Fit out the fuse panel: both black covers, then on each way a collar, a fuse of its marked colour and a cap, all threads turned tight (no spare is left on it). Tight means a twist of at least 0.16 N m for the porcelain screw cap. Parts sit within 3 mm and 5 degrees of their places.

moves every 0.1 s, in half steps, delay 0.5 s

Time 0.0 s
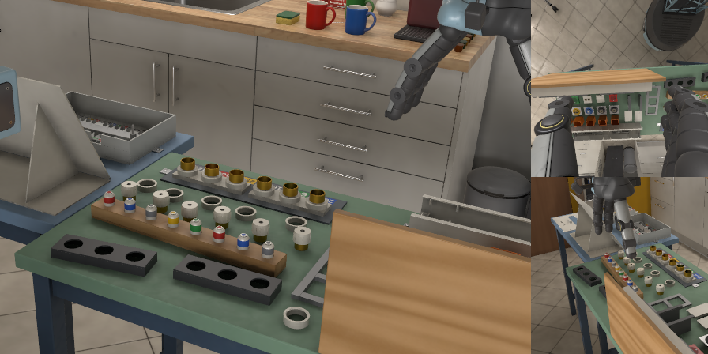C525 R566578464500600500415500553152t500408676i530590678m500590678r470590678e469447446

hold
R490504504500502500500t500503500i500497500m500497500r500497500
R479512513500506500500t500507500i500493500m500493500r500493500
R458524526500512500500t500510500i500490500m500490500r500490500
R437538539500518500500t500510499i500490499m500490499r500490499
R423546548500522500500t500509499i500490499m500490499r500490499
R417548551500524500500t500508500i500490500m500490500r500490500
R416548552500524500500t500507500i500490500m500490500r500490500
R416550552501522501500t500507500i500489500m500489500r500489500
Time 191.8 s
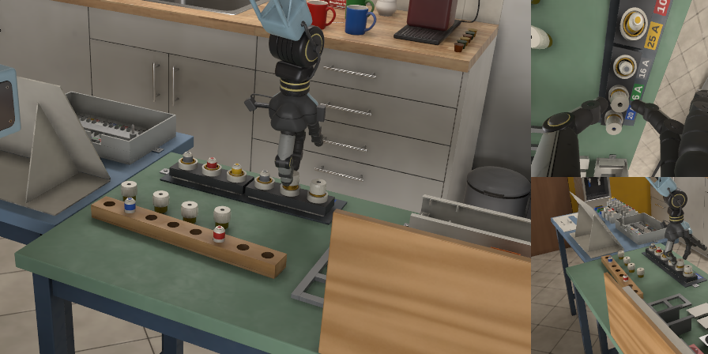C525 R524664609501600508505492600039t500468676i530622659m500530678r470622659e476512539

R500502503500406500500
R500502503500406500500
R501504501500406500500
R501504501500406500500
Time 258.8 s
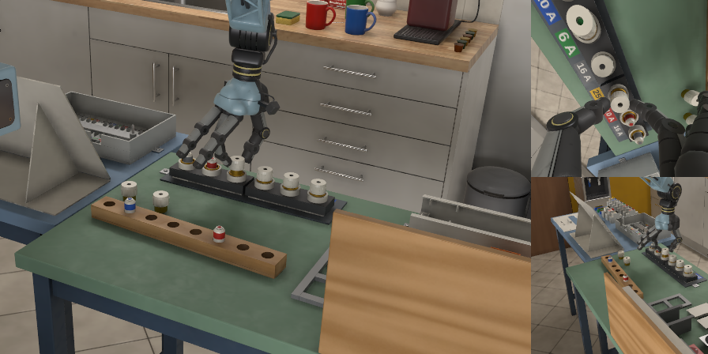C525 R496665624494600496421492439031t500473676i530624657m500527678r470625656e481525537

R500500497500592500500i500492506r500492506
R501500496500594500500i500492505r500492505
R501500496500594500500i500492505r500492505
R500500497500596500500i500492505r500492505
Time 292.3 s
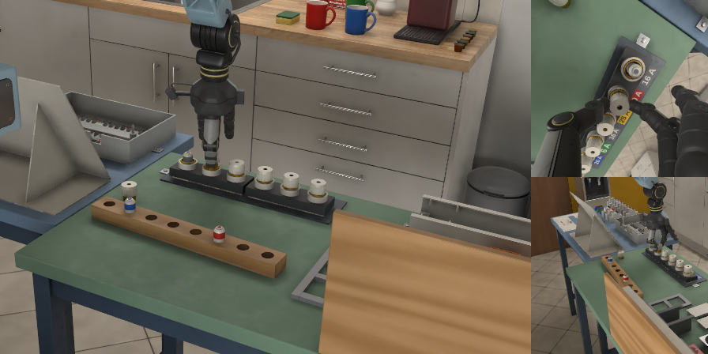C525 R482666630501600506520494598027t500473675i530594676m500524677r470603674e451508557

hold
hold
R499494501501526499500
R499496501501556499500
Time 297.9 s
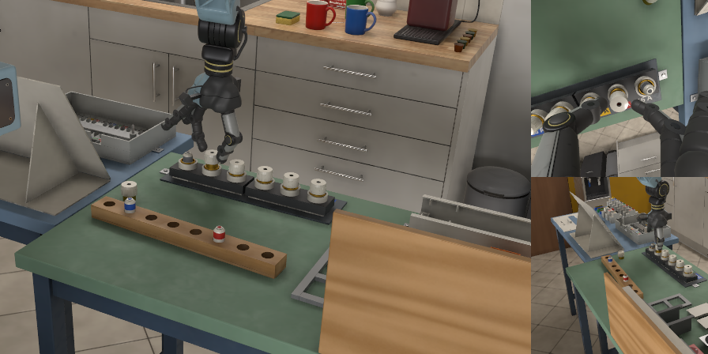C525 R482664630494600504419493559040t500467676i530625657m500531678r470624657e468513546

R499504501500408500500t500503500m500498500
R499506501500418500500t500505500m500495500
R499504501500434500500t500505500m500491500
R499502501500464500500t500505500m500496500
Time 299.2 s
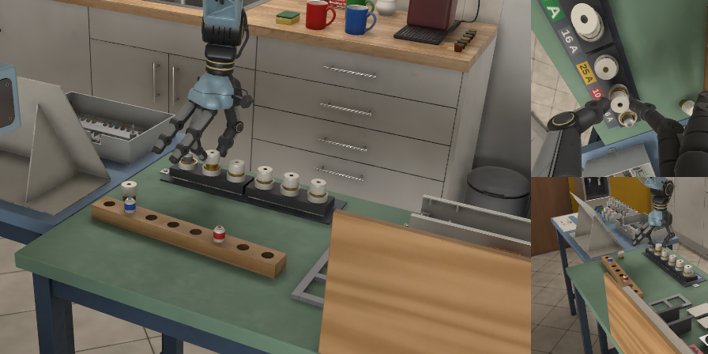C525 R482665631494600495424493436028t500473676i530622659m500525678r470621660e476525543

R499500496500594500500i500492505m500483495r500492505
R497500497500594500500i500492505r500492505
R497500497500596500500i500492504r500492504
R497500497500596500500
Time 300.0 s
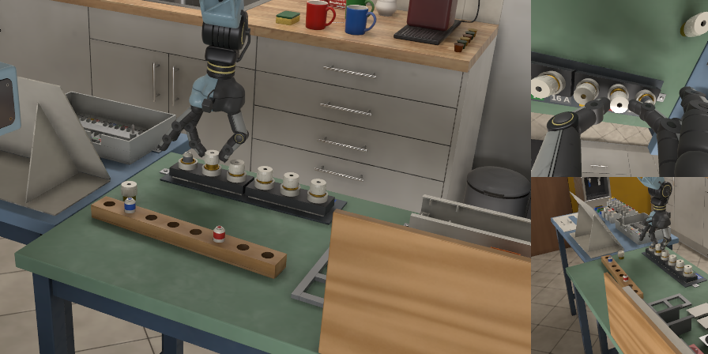C525 R482665631494600504410493544027t500473676i530602673m500524678r470602673e468515547

R494500500500600500500
R494500500500602500500
R494500500500602500500
R496500501500602500500
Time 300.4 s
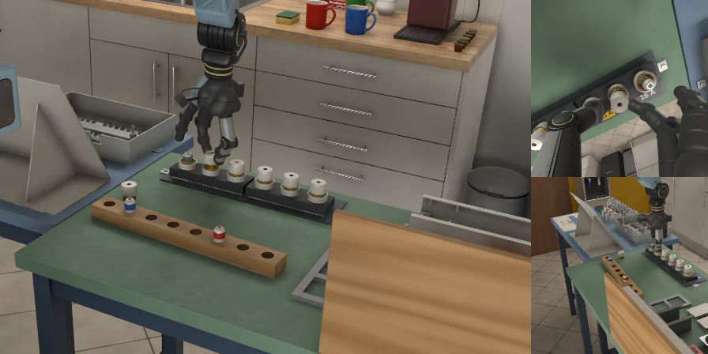C525 R482665630497600507460492591027t500473676i530597676m500524678r470596676e459509553

R494500503500604500500
R496500504500604500500
R496498504500602500500
R496498504500600500500
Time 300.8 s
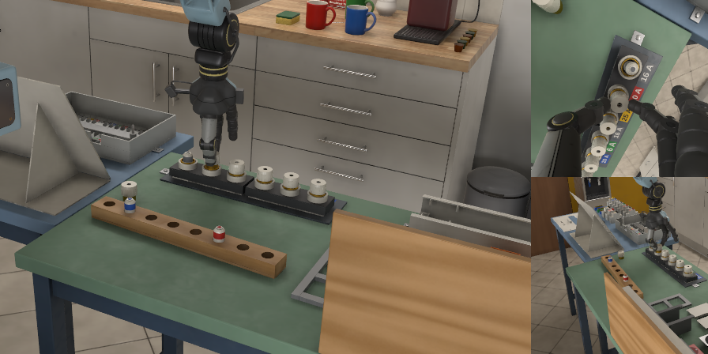C525 R482665630503600507541492591027t500473676i530595677m500524678r470594677e446506560

R499500504500600500500
R499498504500600500500
R499498504500598500500
R499500504500598500500
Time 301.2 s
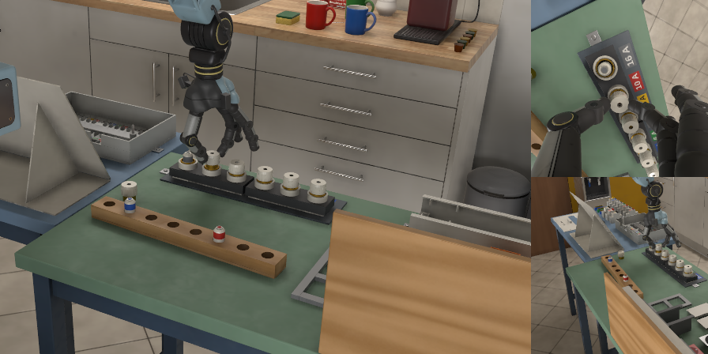C525 R481665630507600503592492538027t500473676i530595677m500524678r470594677e433508567

R500500506500598500500
R501500504500598500500
R500498503500598500500
R501500501500598500500
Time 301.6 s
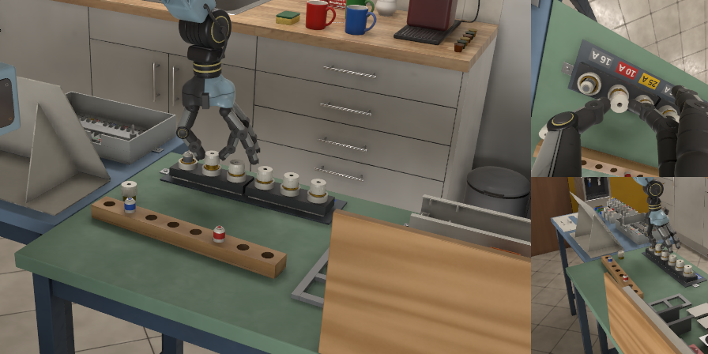C525 R481665630507600498597493476027t500473676i530595677m500524678r470594677e422513572

R501500501500600500500e465540513
R503500500500602500500e444558518
R500500500500596500500t500506498m500491497e444564518
R500500500500582500500t500501500m500499500
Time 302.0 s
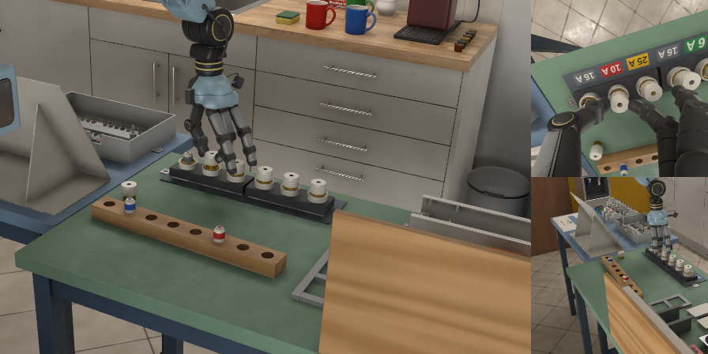C525 R481666630504600494557492418027t500474676i530595677m500524678r470594677e416520575

R500500500501560501500t500499500m500501500
R501500499500530500500t500499500m500501500
Rt500499500m500501500
Rt500498500m500501500
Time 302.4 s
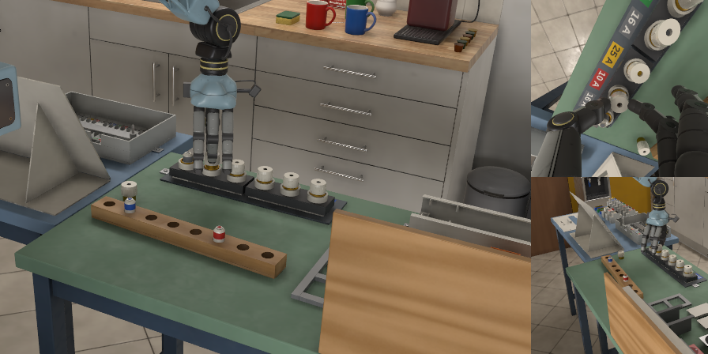C525 R481666630498600492479492403026t500474675i530595677m500524678r470594677e407530578

Rt500495500m500505500
Rt500494500i500515492m500505500r500515492
Rt500496500i500522487r500522487
R500500500500496500500i500522486r500522486
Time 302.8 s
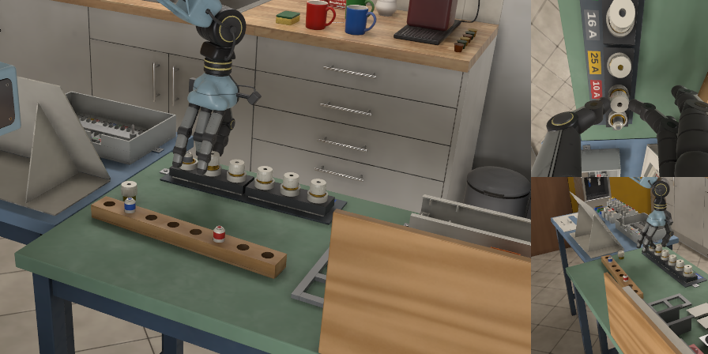C525 R482665630497600493453492412030t500472676i530595677m500525678r470594677e406532578

R500498500500474500500i500514489r500515489e497498500
R501496499500448500500i500510492r500510492
R500494497500426500500r500507495e521462493
R500494497500412500500i500504497e549436484
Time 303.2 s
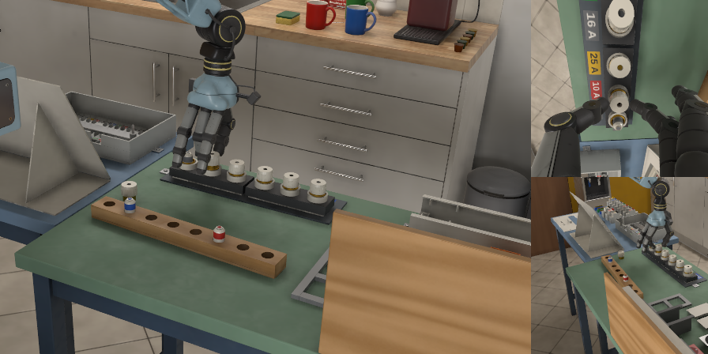C525 R481666630497600493453492412038t500468676i530602673m500530678r470602673e406532578

R500492500500406500500
R499494501500406500500i500501499
R496498501500406500500r500502498
R497500500501406499500
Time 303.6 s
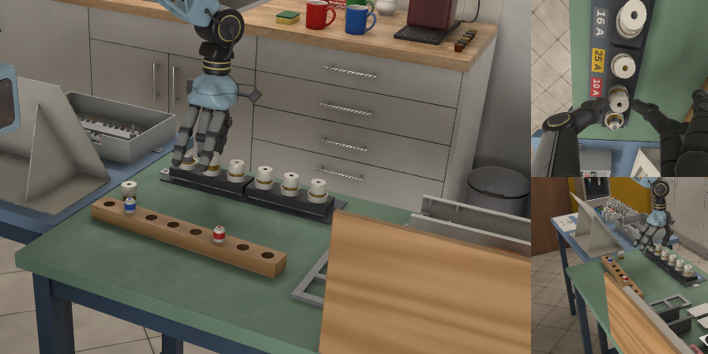C525 R482665630498600492477492403040t500467676i530622659m500531678r470622660e407529578

R500500497501406499500
R500498497499408499500
R499500499499408499500
R499500499500406500500
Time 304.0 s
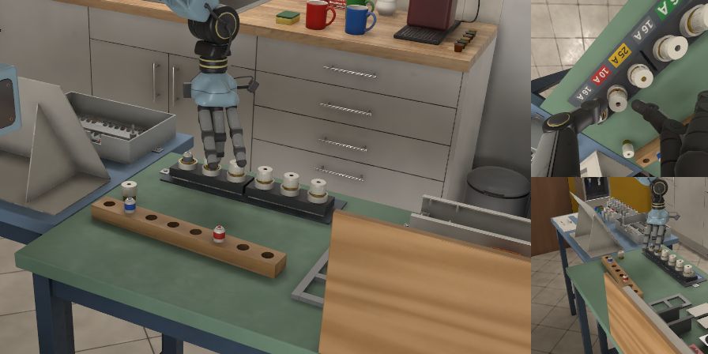C525 R481664630503600493544492410040t500467676i530624657m500531678r470623659e414519575

R501500496500404500500
R503498497500402500500
R500500497500402500500
R501500499500402500500
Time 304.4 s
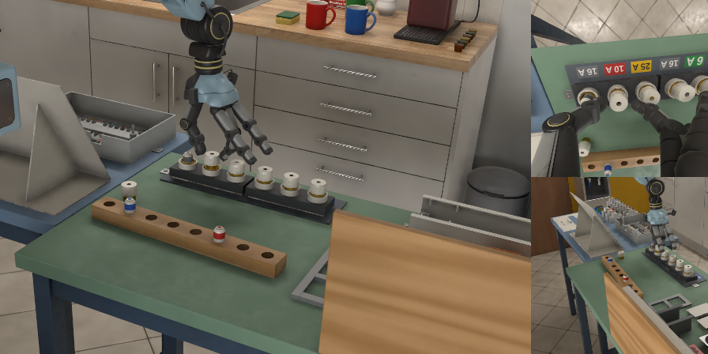C525 R481664630508600497591492459040t500467676i530625657m500531678r470623659e419513572

R501500499500402500500
R503500497500400500500
R503500497500398500500
R501498499499398501500
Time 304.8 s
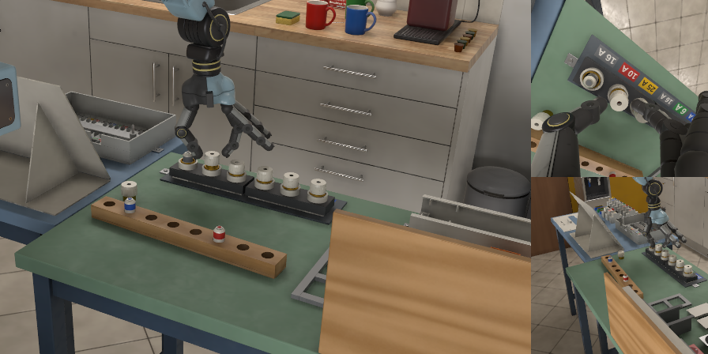C525 R481664630508600502596492528040t500467676i530625657m500531678r470623659e430507568

R501498499499398501500
R503500500500398500500
R503502500500398500500
R503500500499400501500
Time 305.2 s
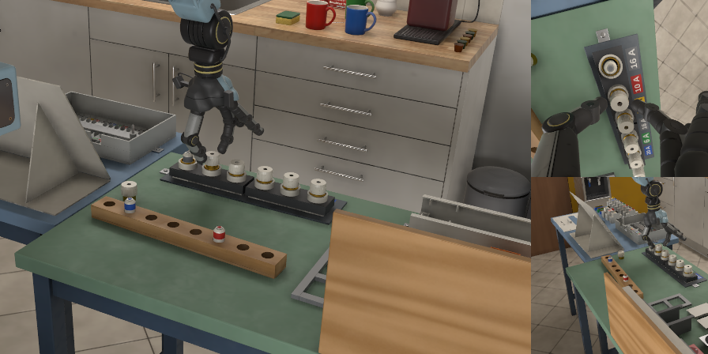C525 R481664630504600507544492589040t500467676i530625657m500531678r470623659e443505561

R501500501500402503500
R501500501501402501500
R501500501500402500500
R500502503500402500500
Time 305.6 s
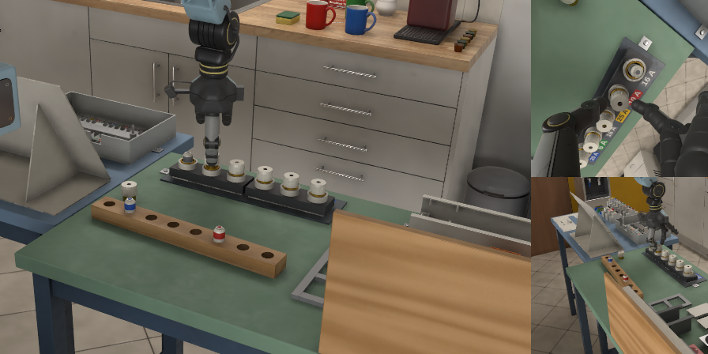C525 R482664630499600508471492595040t500467676i530625657m500531678r470623659e456507554

R500504503500404500500
R501506501500406500500
R500504503500406500500
R499506501500406500500t500501500m500498500r500502498
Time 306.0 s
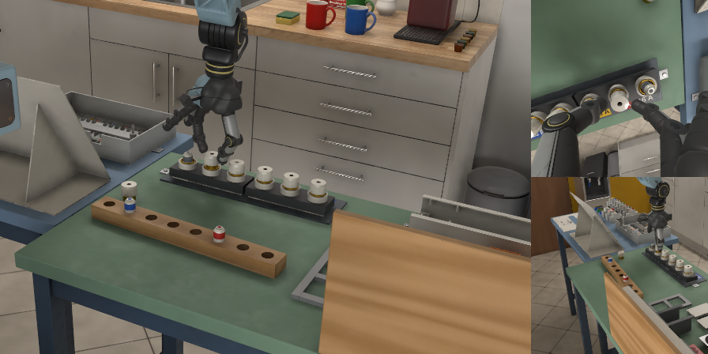C525 R482664630494600505420492559040t500467676i530625657m500531678r470623659e467513548

R499506501500414500500t500504500m500495500
R499506501500426500500t500507500m500494500
R499502501500452500500t500505500m500494500
R500500500500480500500t500505500m500499499
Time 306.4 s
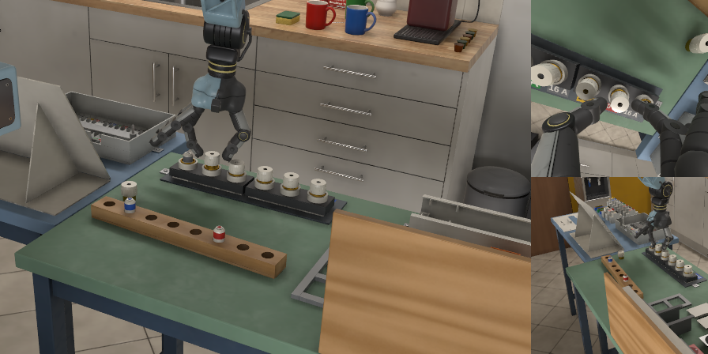C525 R482665630493600500401493493040t500467676i530625657m500531678r470623659e472520545

Rt500501500
Rt500503499i500498501m500492498r500502498
Rt500507498i500493506m500485496r500498501
R499500499500520500500t500511496i500493506m500480493r500494505
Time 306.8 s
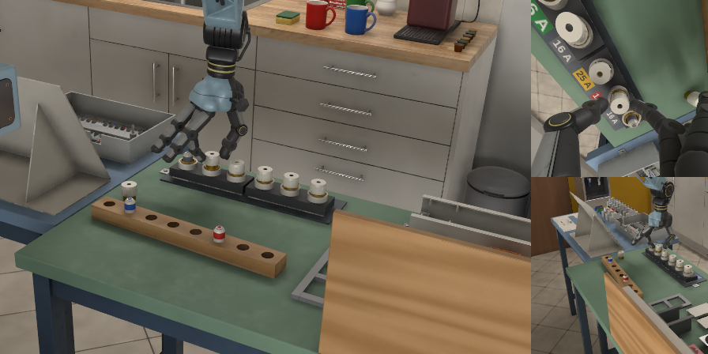C525 R482666631494600495421492439033t500471676i530625657m500527679r470622659e474525544

R500500500500548500500i500492506m500481494r500492506
R501500499500572500500t500511496i500492506r500494505
R501500499500588500500i500492506r500496503e480472512
R500500497500596500500i500492505r500498501
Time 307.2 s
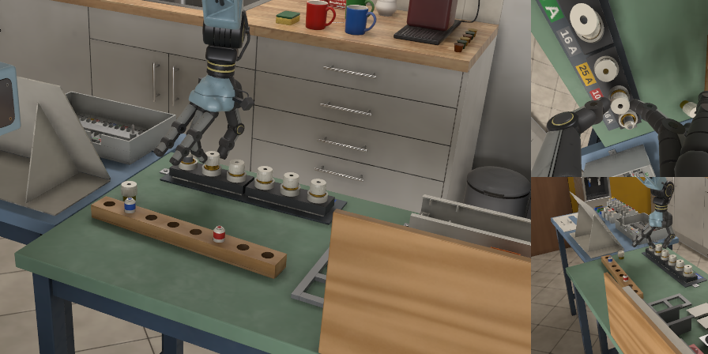C525 R482666631494600495424492436029t500473676i530622659m500525678r470620661e474525544

R500500497500600500500i500492505r500498501
R500500497500600500500i500492505
R499500496500598500500i500492505r500496502
R499500496500598500500i500492504r500495503
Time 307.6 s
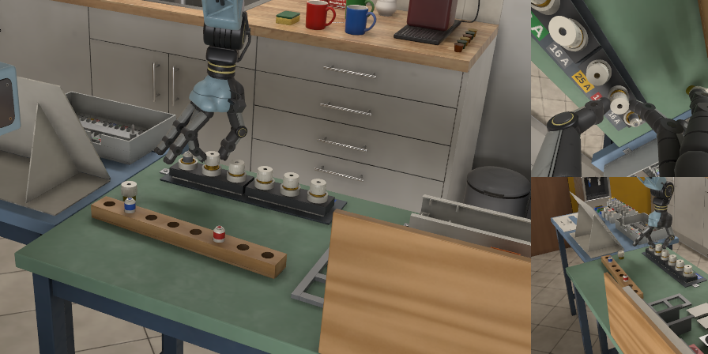C525 R482666630493600498405492469027t500474675i530614665m500525678r470610669e472521546

R499500496500598500500i500494503r500495503
R497500497500598500500i500495502r500495503
R497500497500600500500
R497500497500602500500
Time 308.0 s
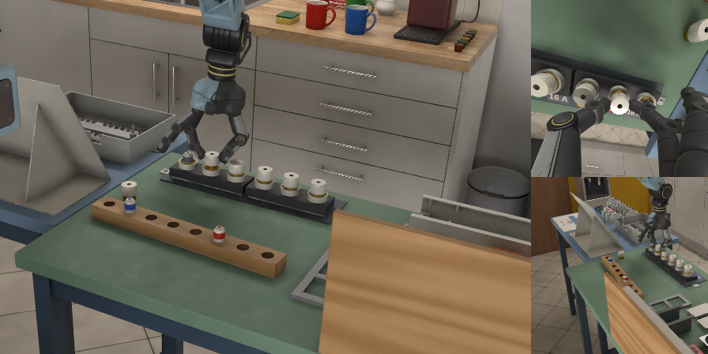C525 R482666630493600503408492539027t500474675i530604672m500525678r470608670e466515549

R496500499497602500500
R496500499497602500500
R496500499500602500500
R497500500500602500500
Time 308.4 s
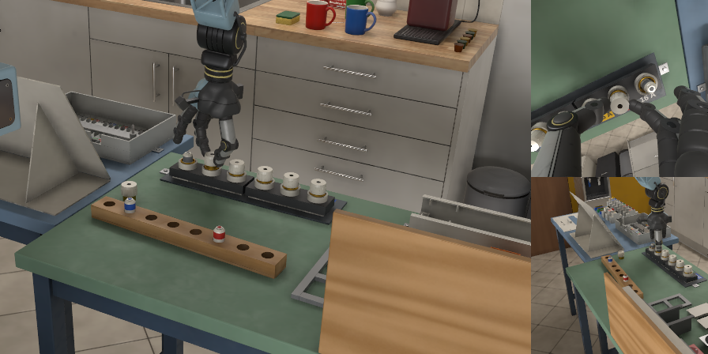C525 R482666630497600508466491594027t500474675i530596676m500525678r470601674e457509554

R497500500500602500500
R497500500500602500500
R497500500500600500500
R499500501499598501500
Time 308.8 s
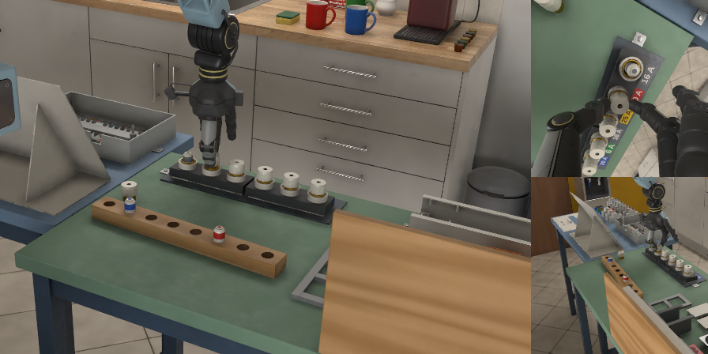C525 R481666630502600508530492595027t500474675i530596676m500525678r470601674e444507561

R499500501499598501500
R499500501500598500500
R499500501499596499500
R499500501500594500500
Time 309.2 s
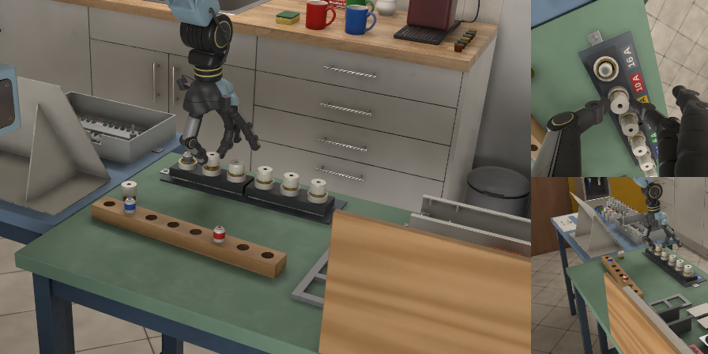C525 R481667630507600504591492541027t500474675i530596676m500525678r470601674e430509568

R500500503500594500500
R501500501500594500500
R501500501500594500500
R501500501501594501500
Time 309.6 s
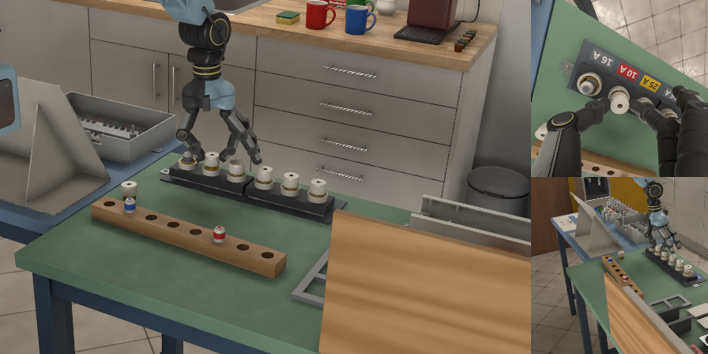C525 R481667630507600499598492479027t500474675i530596676m500525678r470601674e419515573

R503500500501594501500
R503500500500594500500e480534509
R501500499500594500500t500510497i500499501m500484494e461552515
R501500499500586500500t500504499i500499500m500493498e462552513
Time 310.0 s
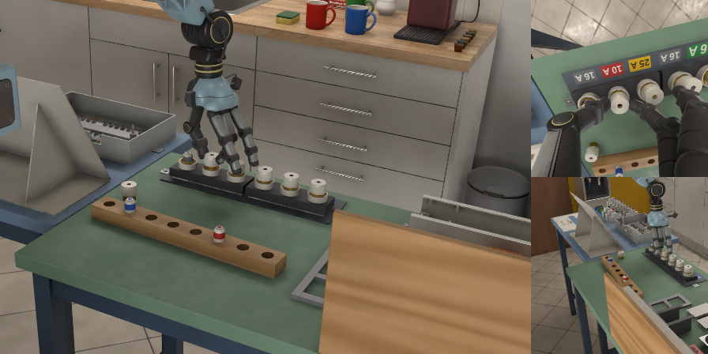C525 R481667630505600494562492422027t500474675i530596676m500524678r470601674e413522575

R501500499501576501500t500499500i500500499m500501500
R501500499501550501500i500501500
Ri500501500
R500500500500504500500t500499500m500501500
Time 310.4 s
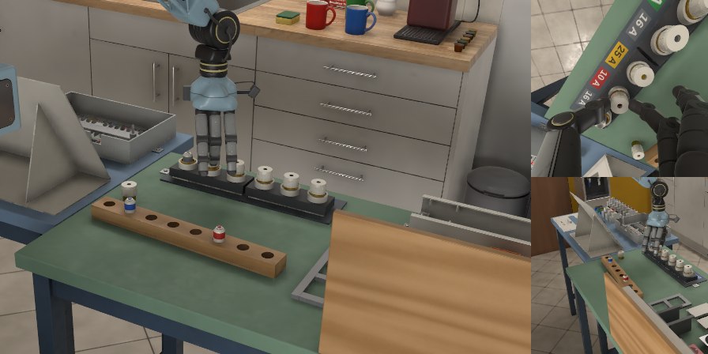C525 R482667630500600492498492400027t500474675i530596676m500524678r470601674e408529577

Rt500498500m500502500
Rt500496500m500504500
hold
R500500500500498500500t500498500i500511494r500509495
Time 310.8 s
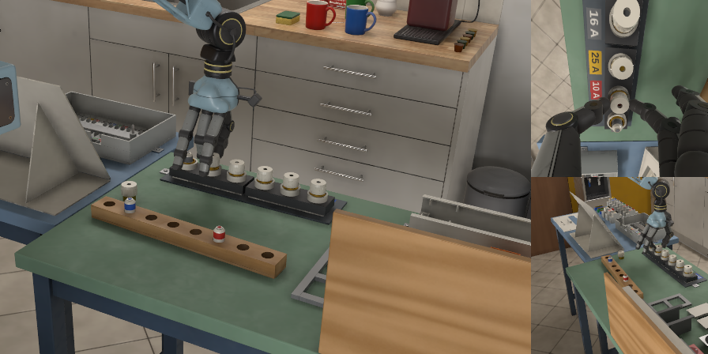C525 R482667630496600493454492412031t500472675i530596675m500526678r470601674e406533578

R500498500499480499500t500499500i500517491r500514491
R499494499499452499500t500499500i500517490r500516488
R497490500500428500500i500516489r500511492e511466494
R499488499500414500500i500512491e537444488
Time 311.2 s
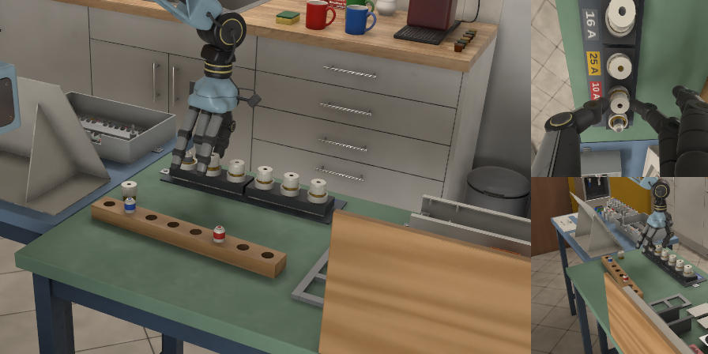C525 R482667630496600493453492412037t500469676i530596676m500530678r470601674e406533578

R500488500500408500500i500510492r500506495e542442485
R499492501500406500500r500505496e530454487
R496498499499406499500r500505496
R497498500499406499500
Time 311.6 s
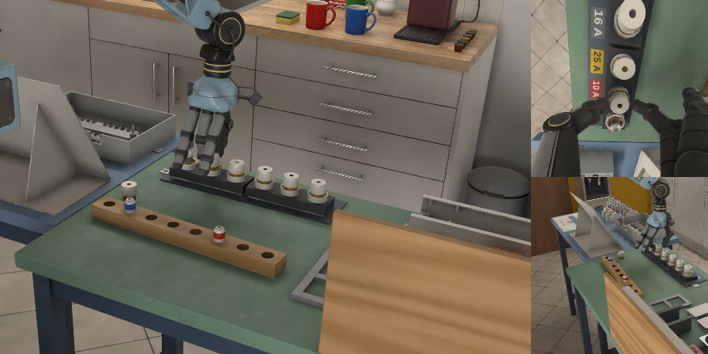C525 R482666630498600492474492404039t500468676i530612667m500530678r470612667e407530578

R499500499500406500500i500501499r500505496
R500500497500406500500r500504496
R500500497500406500500
R499498499500406500500r500504496
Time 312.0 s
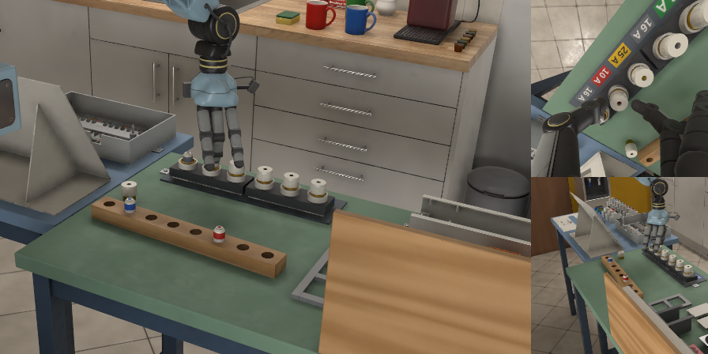C525 R481665630503600493540492409039t500468676i530624658m500531678r470617663e414520575

R500500497500404500500r500503497
R501500496500402500500
R501500496500402500500
R500498497500402500500r500503497
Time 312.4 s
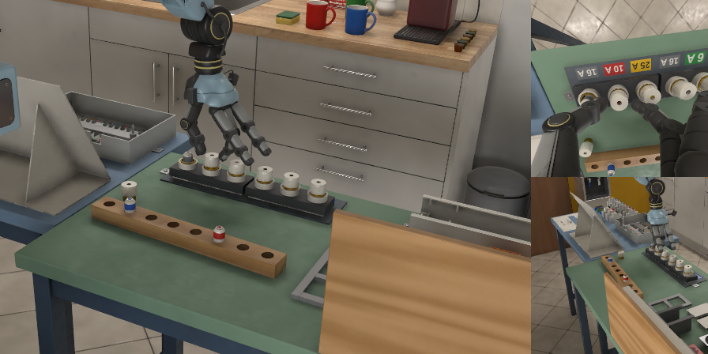C525 R481665630508600497593492464039t500468676i530623658m500531678r470621660e419514573

R501498499500402500500
R501500499499400501500r500503497
R503500497499398501500r500503497
R504500499500398500500r500503497
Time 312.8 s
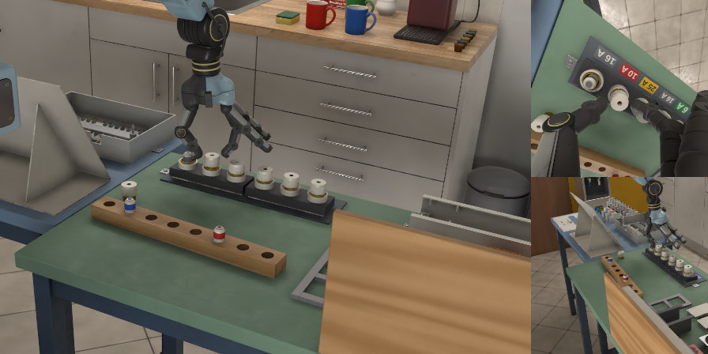C525 R481665630508600502596492525039t500468676i530623658m500531678r470620661e429508568

R503500500500398500500r500503497
R501500499499398501500r500503497
R503500500499400501500
R503500500500402503500r500505496
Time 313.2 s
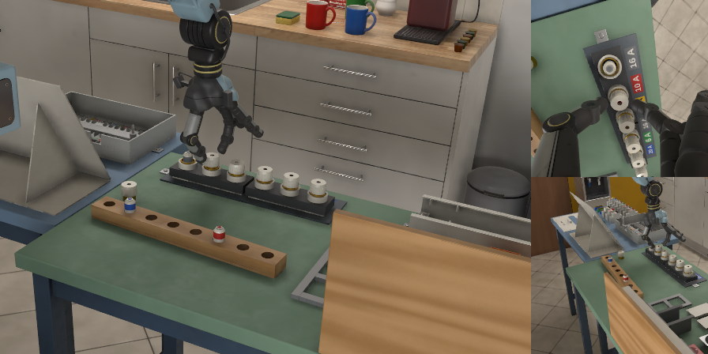C525 R481665630505600506555492583039t500468676i530623658m500531678r470619662e443505561

R501500501501402501500
R501502501500402500500r500505496
R501504501500402500500r500505496
R499506501499402501500r500504496
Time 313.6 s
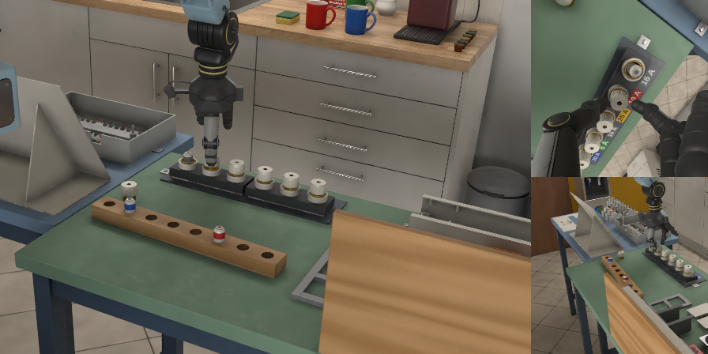C525 R482664630499600507474493596039t500468676i530623658m500531678r470616665e456507554

R501506501500404500500
R501508501500406500500m500498499r500503497
R500508503500416500500t500504500m500495499
R499508501500428500500t500507500m500495500
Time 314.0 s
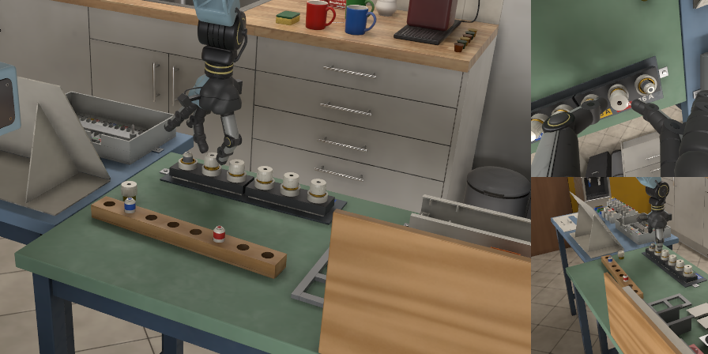C525 R482664630495600505422493562040t500468676i530623658m500531678r470621661e466513548

R499504501500454500500t500506500m500496500
R499502499500480500500t500504500m500501500
Rt500501500m500498500
Rt500504498i500499500m500491497r500502498
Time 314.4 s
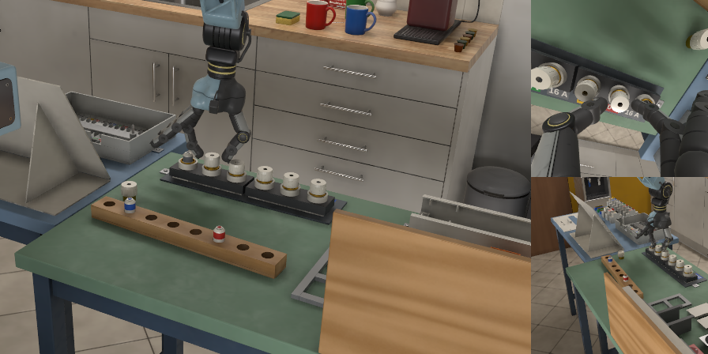C525 R482666630493600500400493498039t500468676i530623658m500530678r470620661e472521545

R499500501500504500500t500509497i500495504m500484495r500498502
R500500500500524500500t500514495i500493506m500477492r500495504
R500500500500550500500t500515495i500493505m500476491r500493505
R500500497500574500500t500516495i500495504r500493505
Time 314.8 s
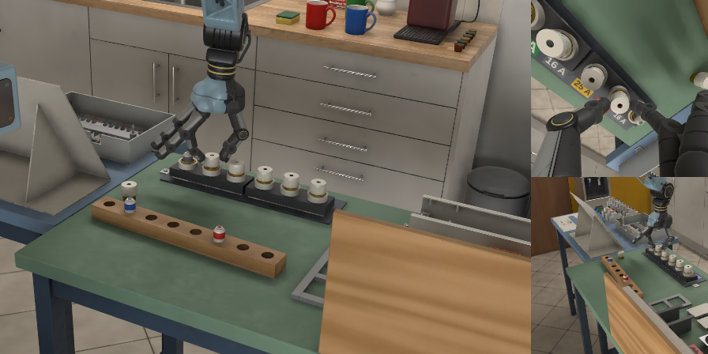C525 R482667631493600498405493470031t500473676i530623658m500527678r470621661e473523545

R500500497500588500500i500495503m500476491r500492505
R500500497500594500500i500494504r500492505
R500500497500596500500t500515495r500492505
R499500499500596500500i500494504r500492505
